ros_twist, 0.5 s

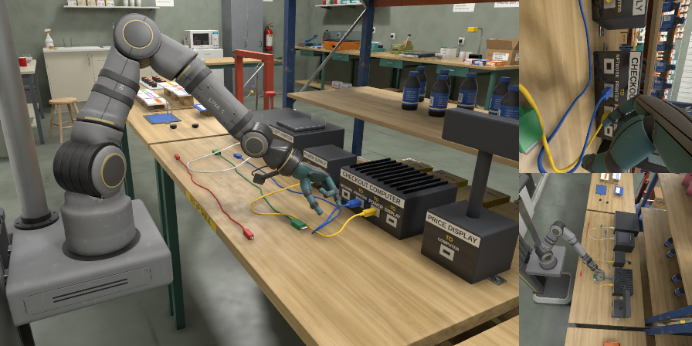R 524 -128 59, 13 -66 -74, 99 15 4, 29, tips 13 10 104, 13 68 105, 6 36 62. Base. Camera 20 -793 444, 42 84 -35, 89 -45 0

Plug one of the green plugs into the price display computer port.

twist: {linear: {x: 0.001, y: 0.000, z: 0.000}, angular: {x: -0.01, y: 0.00, z: -0.01}}
gripper: {position: 0.030}
thumb: {thumb_x: 0.000, thumb_y: 0.000, thumb_z: 0.000}
index: {index_x: 0.000, index_y: 0.000, index_z: 0.000}
middle: {middle_x: 0.000, middle_y: 0.000, middle_z: 0.000}
cmd_vel: {linear: {x: 0.000, y: 0.000}, angular: {z: 0.000}}
